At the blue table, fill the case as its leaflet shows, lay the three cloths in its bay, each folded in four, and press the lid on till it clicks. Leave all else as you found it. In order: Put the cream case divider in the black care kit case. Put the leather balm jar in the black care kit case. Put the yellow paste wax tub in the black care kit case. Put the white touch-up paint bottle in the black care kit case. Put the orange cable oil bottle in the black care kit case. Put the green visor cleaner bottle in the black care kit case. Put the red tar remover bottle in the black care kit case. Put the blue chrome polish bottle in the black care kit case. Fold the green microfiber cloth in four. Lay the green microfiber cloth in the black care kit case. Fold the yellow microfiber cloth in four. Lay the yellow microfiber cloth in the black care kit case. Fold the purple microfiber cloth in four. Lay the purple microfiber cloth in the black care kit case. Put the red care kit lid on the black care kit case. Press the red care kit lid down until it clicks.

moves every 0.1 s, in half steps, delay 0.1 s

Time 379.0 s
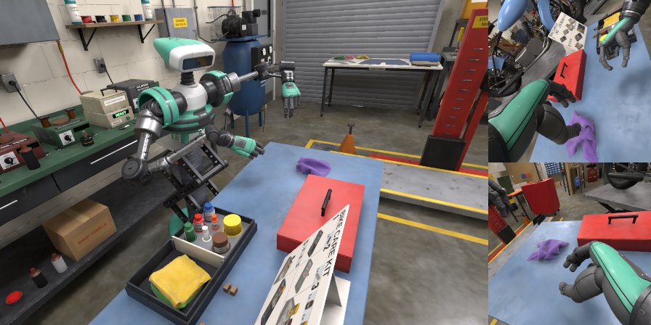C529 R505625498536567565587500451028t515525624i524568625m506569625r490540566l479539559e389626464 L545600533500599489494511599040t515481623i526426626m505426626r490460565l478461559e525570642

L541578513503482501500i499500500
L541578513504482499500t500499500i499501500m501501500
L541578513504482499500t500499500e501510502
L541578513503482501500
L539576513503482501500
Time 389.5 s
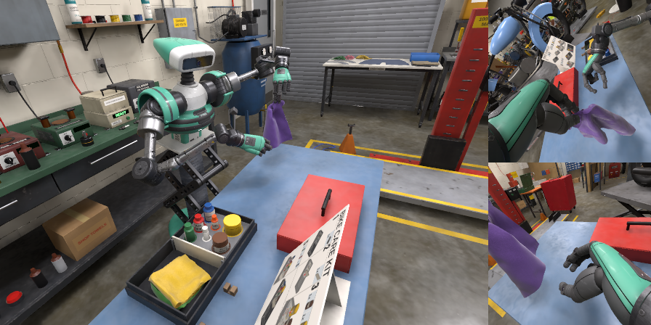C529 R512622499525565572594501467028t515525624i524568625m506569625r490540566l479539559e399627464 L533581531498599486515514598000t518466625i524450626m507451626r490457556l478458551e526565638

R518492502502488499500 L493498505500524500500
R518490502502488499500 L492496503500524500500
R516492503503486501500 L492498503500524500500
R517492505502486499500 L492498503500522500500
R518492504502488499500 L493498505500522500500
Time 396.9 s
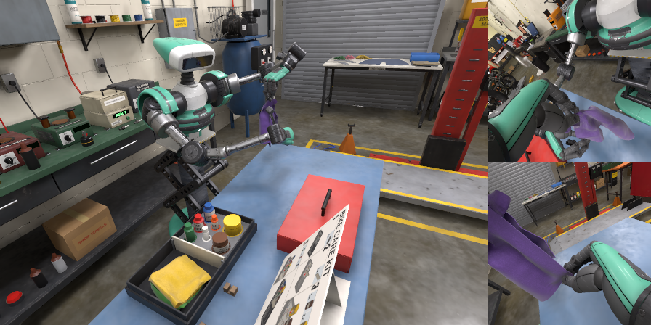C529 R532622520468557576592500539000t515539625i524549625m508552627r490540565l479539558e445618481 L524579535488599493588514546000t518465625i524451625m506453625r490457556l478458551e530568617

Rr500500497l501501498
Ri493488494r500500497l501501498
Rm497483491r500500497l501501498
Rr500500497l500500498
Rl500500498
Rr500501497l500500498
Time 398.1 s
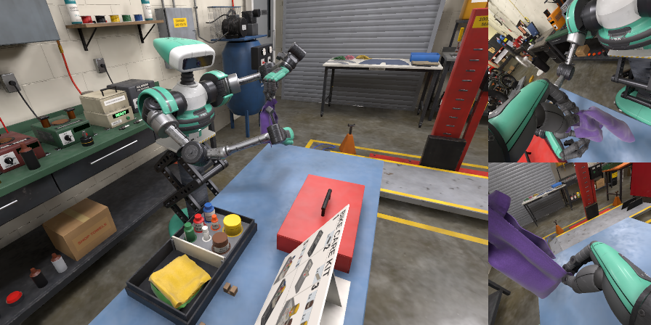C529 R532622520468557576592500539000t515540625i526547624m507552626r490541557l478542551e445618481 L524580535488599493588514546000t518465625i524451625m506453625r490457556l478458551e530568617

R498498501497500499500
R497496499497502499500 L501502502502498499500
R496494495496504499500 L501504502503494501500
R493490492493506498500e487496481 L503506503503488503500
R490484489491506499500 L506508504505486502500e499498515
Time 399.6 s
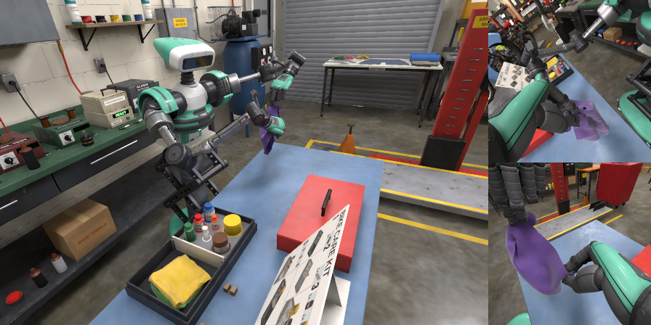C529 R524611510487578561598503518000t515540625i526546624m507552626r490543556l478542551e433614468 L530588538482598502557509582000t517465625i524451625m506453625r490457556l478458551e529569628

R485478482485510499500 L511516507508474504500e497496520
R485478482484512497500 L510516505508474504500
R483478483484512497500 L510516505508474504500
R484476485484512497500 L508514504508476504500
R486476486484510497500 L507514502508476504500
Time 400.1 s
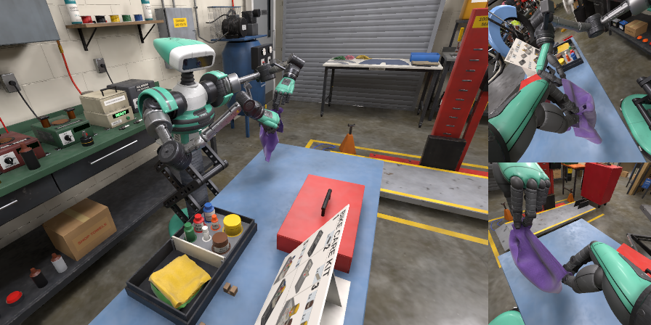C529 R520605505495586550600502507000t515540625i526547624m507552626r490543556l478542551e429610463 L533593539477597505536504593000t517465625i524451625m507453625r490457556l478458551e528570633

R487476488484510497500t504531486 L506516500507476506500
R488476491486512497500 L506518498503476509500m498514491
R491474493486512497500 L504520499500476513500
R492474495485512501500 L501518497498476513500
R492474496486512503500 L500518494498476513500m498515491
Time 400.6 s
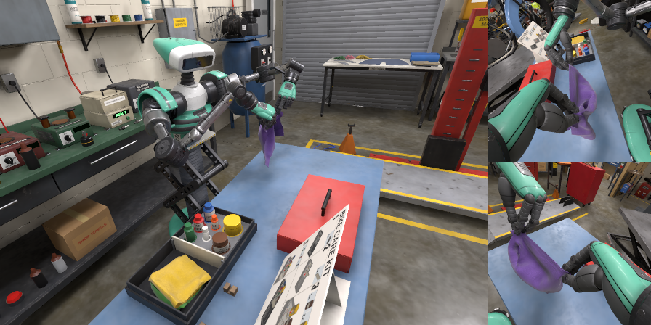C529 R517599502501593538600500496000t515541625i527548625m507552627r490543556l478542551e428605461 L533597538468595502514503599000t516464625i524451625m506452626r490457556l478458551e528572636

R496472499486514503500 L499520492498476513500
R499470503486514503500 L499522492498476513500e494506519
R499470504486514503500 L498522494498476513500e494500517
R499470509486514503500 L498520494498476513500e494508519
R500468511488512502500 L495520493498476513500e495512517
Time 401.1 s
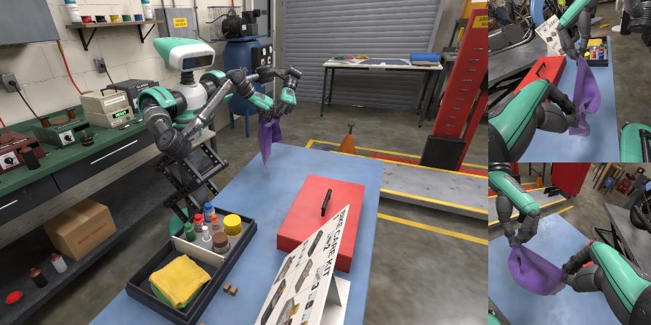C529 R517592502503597525598502483000t516541625i527548625m507552626r490543556l478542551e431597461 L532602535457590492492505600000t516464625i524451625m507452626r490457556l478458551e526573641

R502470512488512502500 L497522492498476513500e495508515
R504466511486514503500 L499518492498476513500e494504517
R502468512486514503500 L495522493498476513500
R503472514487514505500e524458514 L495526493498476513500
R505464513486512503500e516442513 L499520492498478511500
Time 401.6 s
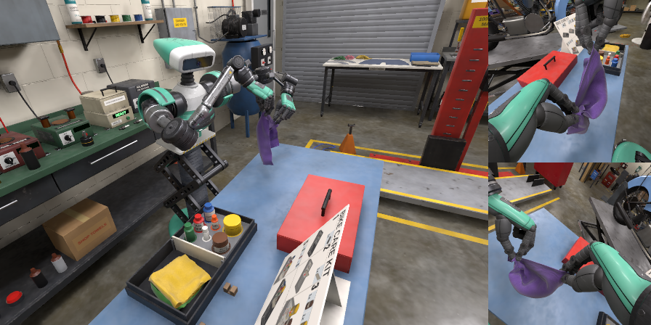C529 R517585505502599513596501471000t516541625i527548625m507551626r490543556l478542551e438588463 L531607532449583480469504595000t516464625i524451625m507452626r490457556l478458551e525576645

R502468512488512502500e510444511 L498522494500478511500
R502470510490512502500e510456511 L497524497500480513500
R501472508492510501500e511460513 L497522497502484510500
R501474504492508503500e506462511 L499520498501486508500
R501480502494506502500t502532485e500466506 L500518500501490504500
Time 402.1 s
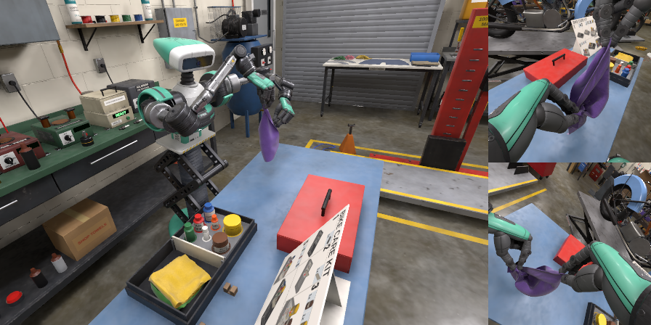C529 R518580508501600502592500461000t517540625i528550626m507549625r490543556l478542551e442576467 L530610530445577469453502588000t516464625i524451625m507451626r490457556l478458551e524577648

R499482503e497474503 L501516502503494501500
L499514503503498501500
R499486496
hold
hold
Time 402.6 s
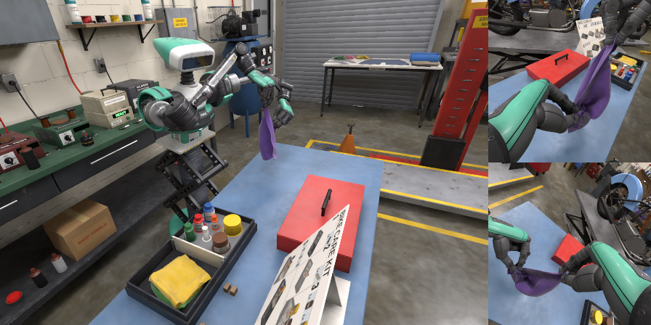C529 R518579509499600500591500459000t517540625i528551626m507549625r490543556l478542551e442571468 L530611529445576466449501586000t516464625i524451625m507451626r490457556l478458551e523577648

hold
hold
hold
L499506503t503470487i495513494m497514491
L498500501t501483493i498503498m499503496r500501502l501501502
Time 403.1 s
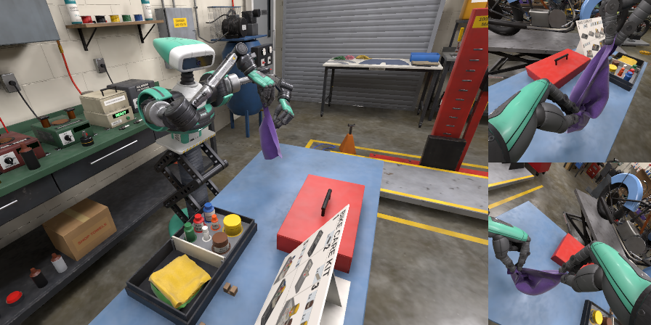C529 R518579508499600500591500459000t517540625i528551626m507549625r490543556l478542551e442571468 L530610529444576466449501586000t516464625i524451625m507451626r490457556l478458551e523577648

L498500501t500502498i500489500m499488498r500502506l500501503
Lt499511499i501480501m499482499r500502509l500501505
Lt500515500i499481500m499483499r500502507l500501504
L500502500t500512501m499489501r500501505
L501502502501498502500t500504500i499496499m500496500l500500502
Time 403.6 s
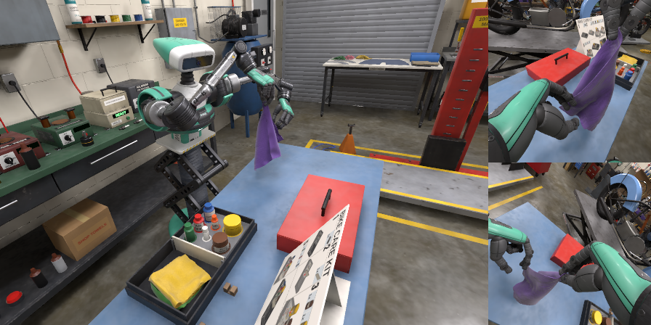C529 R518577508500600500591500459000t517540625i527548625m507549625r490543556l478542551e441571468 L530610529445576467449500586026t515474624i524432626m507432625r490460565l478460556e524576648

R501500502500500500500 L503504508499496503500l500500502
L505508513497494503500t500499500i500501500m500501500
L509512518496494506500
L512516521495492508500
L513518523493490509500l500501501
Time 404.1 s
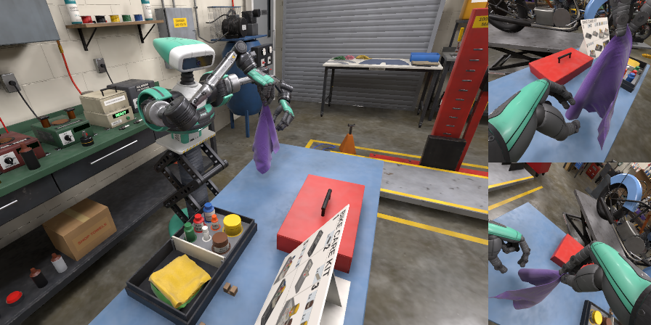C529 R518577508500600500591500459000t517540625i527548625m507549625r490543556l478542551e442571468 L531613532443573463445500584029t515475624i524431625m506431625r490460566l478460558e522578651

L513520525493488509500
L512518527495488508500
L511516524495490508500l501500501
L509514520494492507500
L507510512496494506500
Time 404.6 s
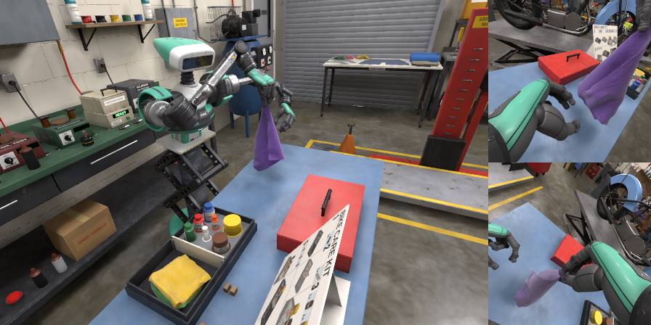C529 R518577508500600500591500459000t517540625i527548625m507549625r490543556l478542551e442571468 L535617538442566453437500578029t515475624i524431625m506431625r490460566l479461560e518582658

L505506509
L501504504501498502500
hold
hold
L500498500
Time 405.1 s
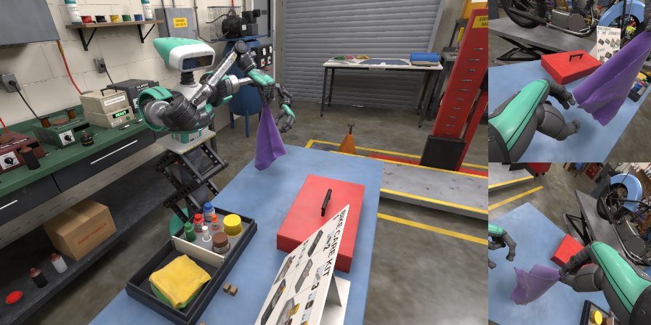C529 R518577508500600500591500459000t517540625i527548625m507549625r490543556l478542551e442571468 L535619539442564451435500576029t515475624i524431625m506431625r490460566l479461560e516583660

hold
hold
hold
hold
hold
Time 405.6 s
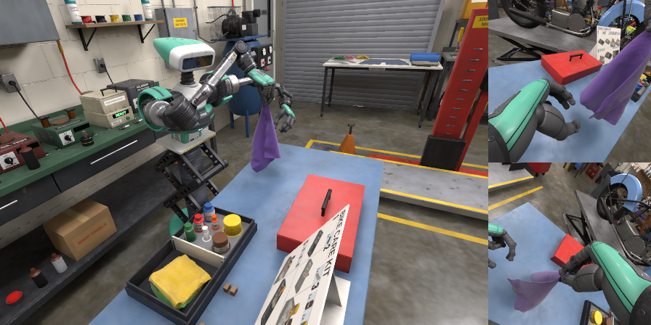C529 R518577508500600500591500459000t517540625i527548625m507549625r490543556l478542551e442571468 L536619539442565451435500576029t515475624i524431625m506431625r490460566l479461560e516583660

hold
hold
hold
hold
hold
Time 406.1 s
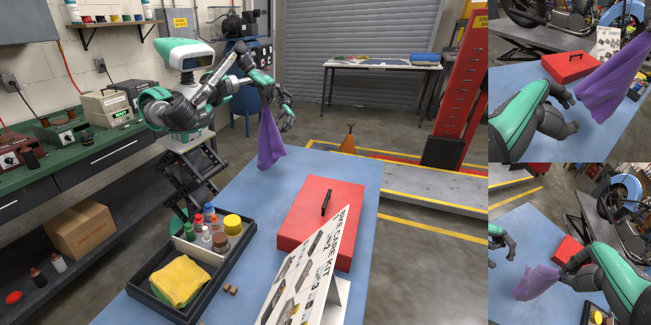C529 R518577508500600500591500459000t517540625i527548625m507549625r490543556l478542551e442571468 L536619539442565451435500576029t515475624i524431625m506431625r490460566l479461560e516583660

hold
hold
hold
hold
hold
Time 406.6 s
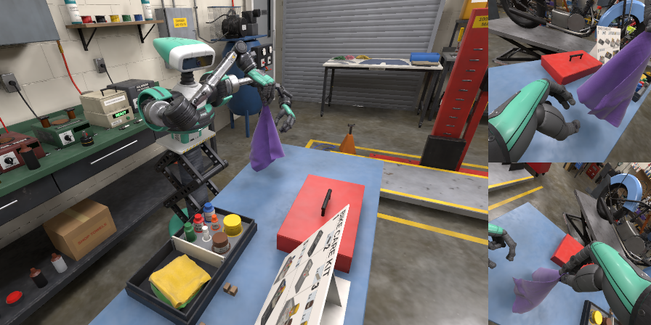C529 R518577508500600500591500459000t517540625i527548625m507549625r490543556l478542551e442571468 L536619539442565451435500576029t515475624i524431625m506431625r490460566l479461560e516583660

hold
hold
hold
hold
hold
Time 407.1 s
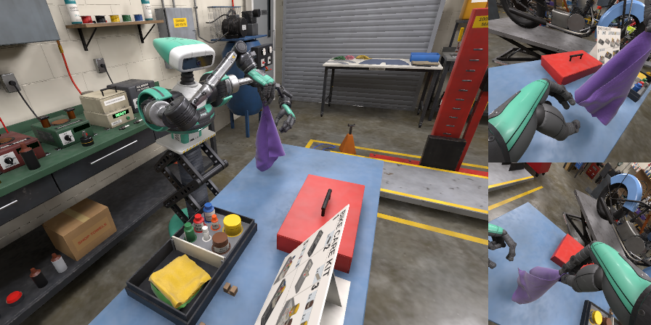C529 R518577508500600500591500459000t517540625i527548625m507549625r490543556l478542551e442571468 L536619539442565451435500576029t515475624i524431625m506431625r490460566l479461560e516583660

hold
hold
hold
hold
hold
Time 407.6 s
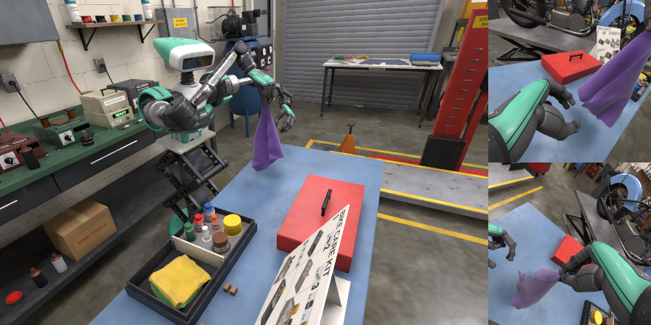C529 R518577508500600500591500459000t517540625i527548625m507549625r490543556l478542551e442571468 L536619539442565451435500576029t515475624i524431625m506431625r490460566l479461560e516583660

hold
hold
hold
hold
hold
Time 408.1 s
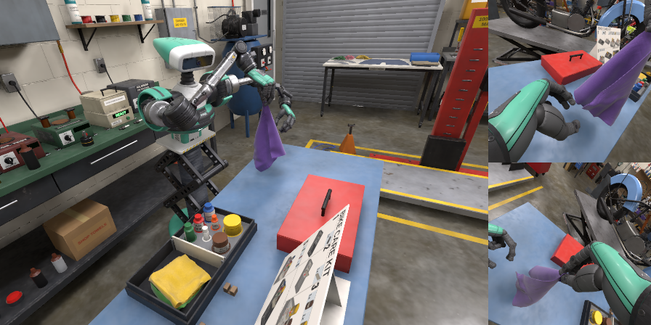C529 R518577508500600500591500459000t517540625i527548625m507549625r490543556l478542551e442571468 L536619539442565451435500576029t515475624i524431625m506431625r490460566l479461560e516583660

hold
hold
hold
hold
hold
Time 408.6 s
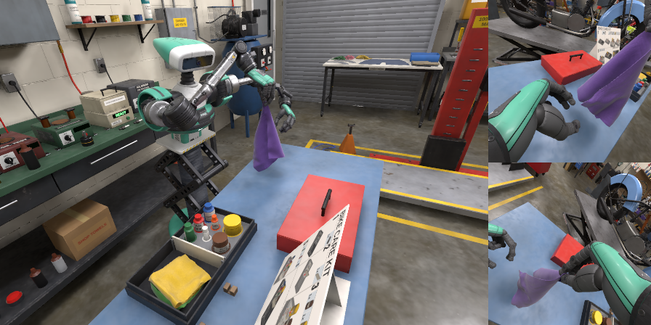C529 R518577508500600500591500459000t517540625i527548625m507549625r490543556l478542551e442571468 L536619539442565451435500576029t515475624i524431625m506431625r490460566l479461560e516583660

hold
hold
hold
L499500498498502501500
L500500494498504501500
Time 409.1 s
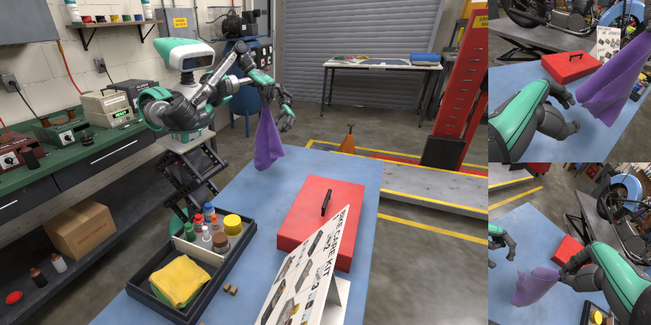C529 R518577508500600500591500459000t517540625i527548625m507549625r490543556l478542551e442571468 L535619539442564451435500576029t515475624i524431625m506431625r490460566l479461560e516583660

L500498489500508500500
L502498487500510500500
L501498485500512500500
L501500480500514500500
L501500478500516500500
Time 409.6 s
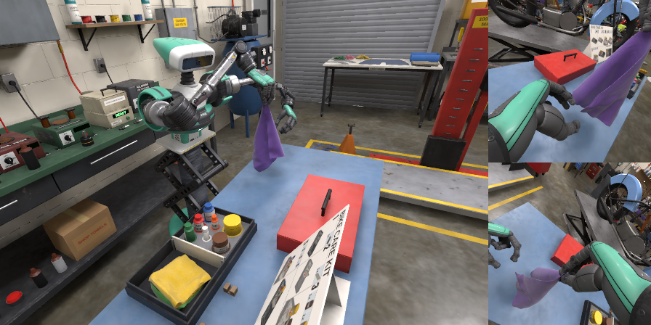C529 R518577508500600500591500459000t517540625i527548625m507549625r490543556l478542551e442571468 L536618536437564456442500582029t515475624i524431625m506431625r490460566l479461560e519583656

L501498478499516498500
L501498480499514498500
L499498481500514500500
L499498479500514500500
L501500478500514500500
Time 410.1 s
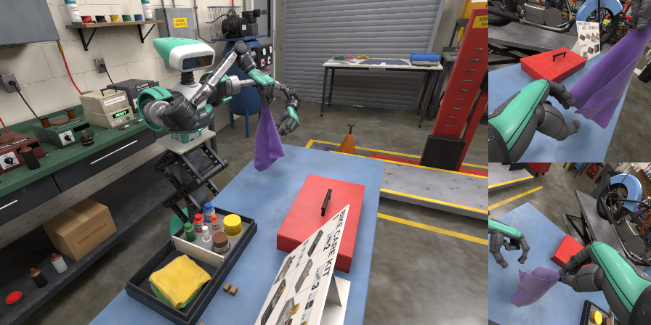C529 R518577508500600500591500459000t517540625i527548625m507549625r490543556l478542551e442571468 L536618531432564465454500589029t515475624i524431625m506431625r490460566l479461560e524584648

L501500478500516500500
L497500480500516500500
L491506482500510500500
L486512486500506500500
L481516488e504498492
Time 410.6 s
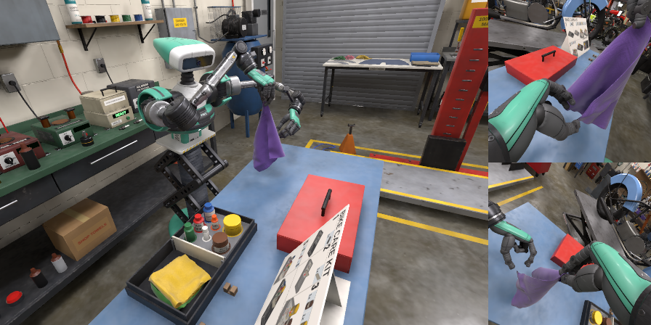C529 R518577508500600500591500459000t517540625i527548625m507549625r490543556l478542551e442571468 L534619526428564474466500594029t515475624i524431625m506431625r490460566l479461560e528585639

L478518491
L478518493
L481514494
L486512497
L490506497
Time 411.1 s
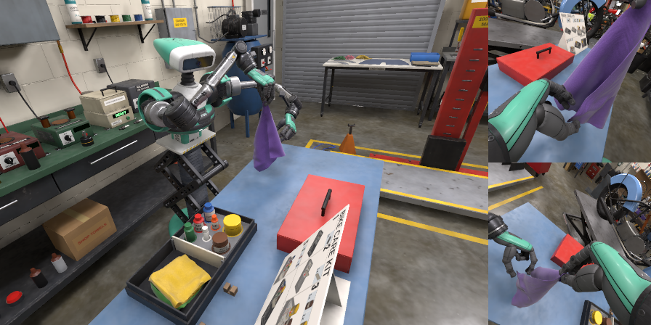C529 R518577508500600500591500459000t517540625i527548625m507549625r490543556l478542551e442571468 L529624524428564474466500594029t515475624i524431625m506431625r490460566l479461560e528585638

hold
hold
L500500500
hold
Li500501500m500501500
L501502502t500496500i500505500m500505500
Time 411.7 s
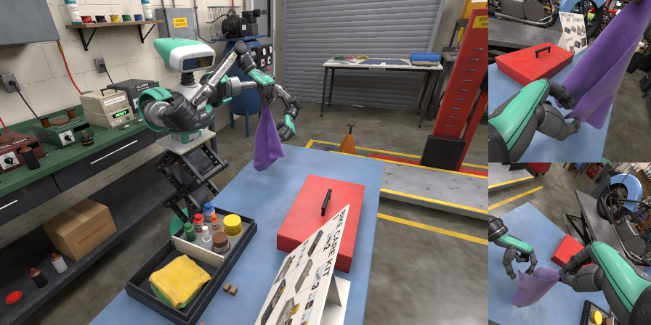C529 R518577508500600500591500459000t517540625i527548625m507549625r490543556l478542551e442571468 L528625523428564474466500594029t515475624i524431625m506431625r490460566l479461560e528586638

L503504501
L503504501i500505500m500505500
Lt500497500i500505500m500505500
Lt500497500i500505500m500505500
Lt500497500i500505500m500505500
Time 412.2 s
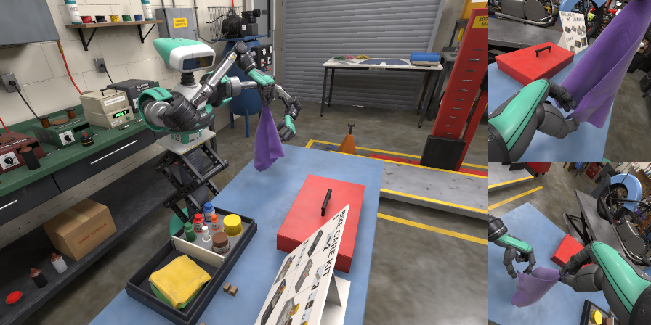C529 R518577508500600500591500459000t517540625i527548625m507549625r490543556l478542551e442571468 L529625524428564474466500594017t515471624i524438626m506438625r490460566l479461560e528586638

Lt500496500i500505500m500505500
Lt500496500i500505500m500505500
Lt500496500i500506500m500505500
Lt500496500i500506500m500505500
Lt500496500i500505500m500505500
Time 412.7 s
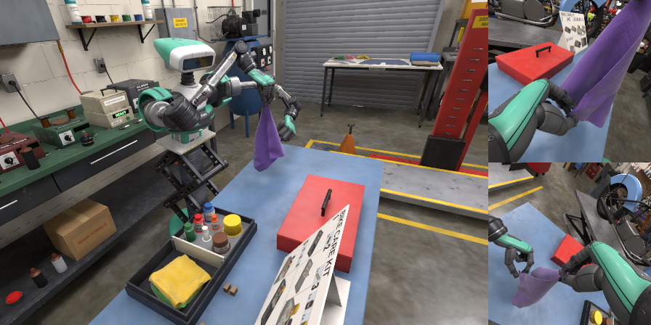C529 R518577508500600500591500459000t517540625i527548625m507549625r490543556l478542551e442571468 L529625524428564474466500594004t515465624i524446626m506446625r490460566l479461560e528586638

Lt500496501
Lt500496501i500505499m500505500
Lt500495500m500505500
Lt500492499
Lm500503498
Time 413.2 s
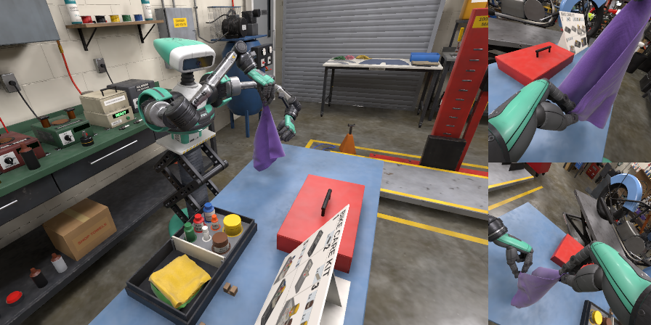C529 R518577508500600500591500459000t517540625i527548625m507549625r490543556l478542551e442571468 L529625524428564474466500594000t515463626i524451625m507451627r490460566l479461560e528586638

Lt501482494i497507497m499508495r500500498l500500498
Lt503472488i495513494m498513492r500500497
Lt504466484i494515493m497516490l501500497
Lr500500497l501500497
Lt505468485r500500497
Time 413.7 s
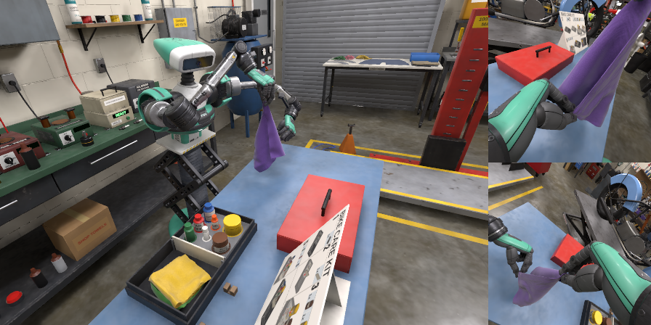C529 R518577508500600500591500459000t517540625i527548625m507549625r490543556l478542551e442571468 L529625524428564474466500594000t513460625i524454624m506452626r490460564l479461557e528586638

Lr500500497l500500498
Lr500500497l500500498
Ll500500498
Lr500499497l500499498
Ll500499498
Ll500499498
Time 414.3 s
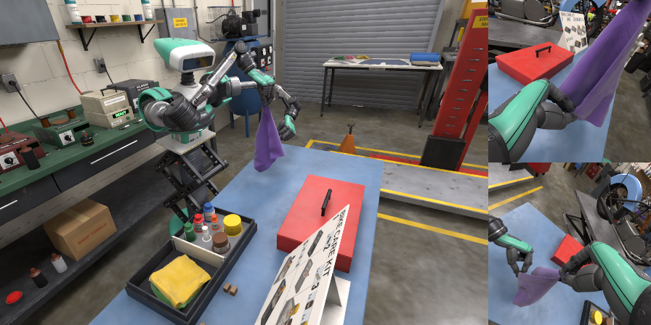C529 R518577508500600500591500459000t517540625i527548625m507549625r490543556l478542551e442571468 L529625524428564474466500594000t514459625i525455624m507452626r491460559l479460554e528586638

Lr499499498
Ll500499499
Ll500499499
Lr500498499
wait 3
R496498495e489494493 L502496499501500497500
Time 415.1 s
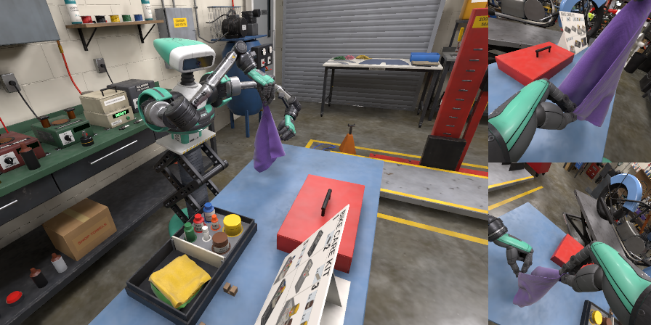C529 R518577508500600500591500459000t517540625i527548625m507549625r490543556l478542551e442571468 L529625524428564474466500594000t514459625i525455624m507452626r490457556l478458551e528586638

R496498489e486490492 L504492499502498495500
R493498481502502499500e481490488 L504488499504494494500
R490500474e477492485 L506486498505492492500
R489498466501502497500 L509478497509490488500
R490502461503502497500 L511476494510488486500
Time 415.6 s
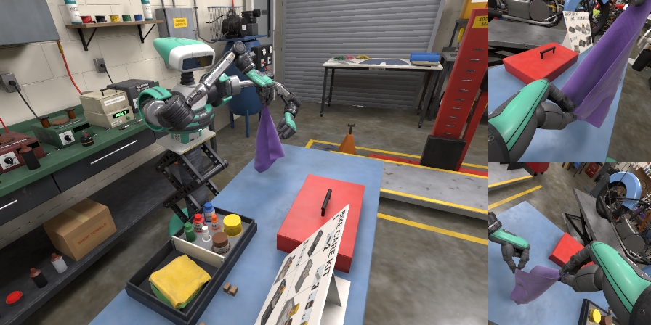C529 R517577503500600501591500458000t517540625i527548625m507549625r490543556l478542551e438569465 L530623523433569473462499593000t514459625i525455624m507452626r490457556l478458551e528583638

R489504459504502499500 L512472493512486485500
R489506459504502499500 L511472494512486485500
R492508460504502499500 L511474496512488485500i494511495
R492512460504502499500 L511474496511488483500
R493514462502504499500 L511472494511486483500
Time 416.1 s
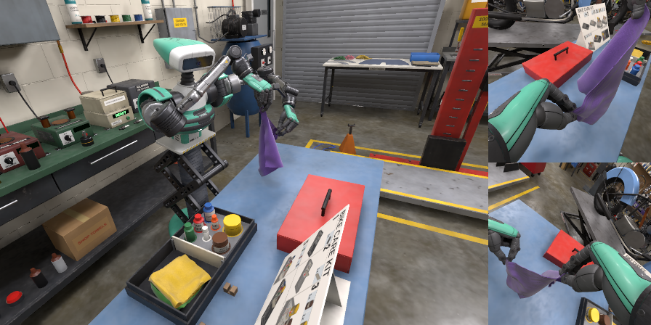C529 R514579493502600504590500456000t517540625i527548625m507549625r490543556l478542551e431573460 L534616522446580474451495587000t514459625i524454624m507452625r490457556l478458551e528575638

R494516466502504499500 L512474493512486485500i496514493
R497518469504502499500 L512474493512486485500
R497518469503502497500 L511474494511486483500e494460485
R498520471 L511472494509488484500e493458486
R499520475502504499500 L511472494510488486500e494464483
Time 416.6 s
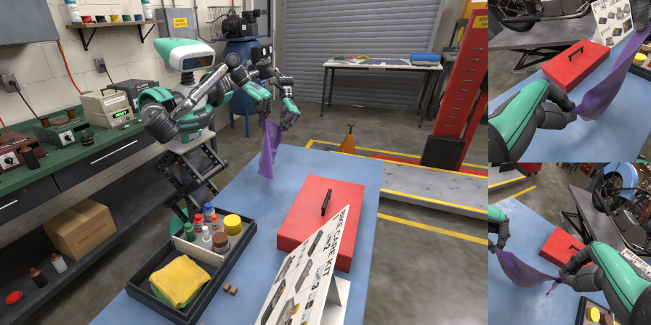C529 R513584484504600507589499454000t517540625i527548625m507549625r490543556l478542551e425577457 L538610520462589476439495579000t514459625i523452625m507452625r490457556l478458551e527566635

R503524478504504499500 L512474493512486485500m498514492
R504524477 L512474493511486483500
R505526479504502499500 L512474493511486483500
R506526483504502499500 L511474494512486485500
R508526486503504497500 L511474494512488485500
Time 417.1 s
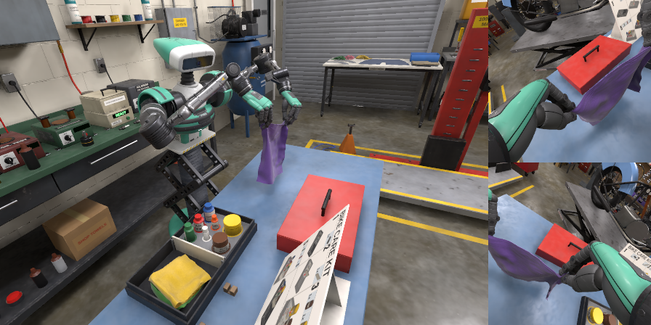C529 R514590478505599510587500451000t517540625i527548625m507549625r490543556l478542551e421581455 L542603518477596481429497571000t514459625i523452625m506453625r490457556l478458551e525557630

R509526490 L511476494510488486500
R508522493502502499500 L509480495509488488500
R507518495 L507484495507492489500
R505512496502502499500 L506488498505494492500
R504506499 L504490499504496494500
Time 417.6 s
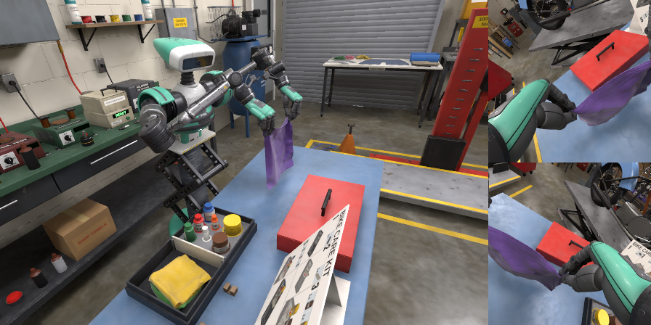C529 R517596476507599511586500450000t517540625i527548625m507549625r490543556l478542551e420585454 L545598517490599488423500563000t514459625i523452625m506453625r490457556l478458551e523550625

R502502499
hold
hold
hold
hold
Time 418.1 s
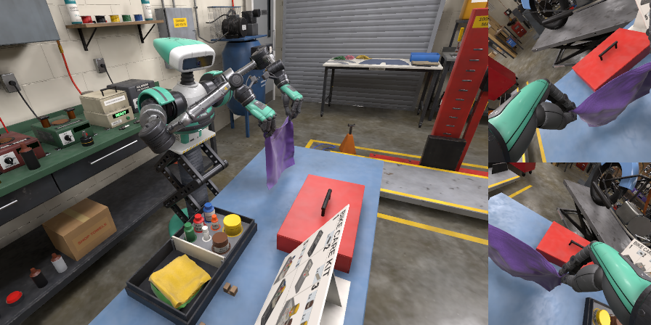C529 R517597475507599512586500449000t517540625i527548625m507549625r490543556l478542551e420585454 L546597517492599489422500562000t514459625i523452625m506453625r490457556l478458551e522549623

hold
hold
hold
hold
hold
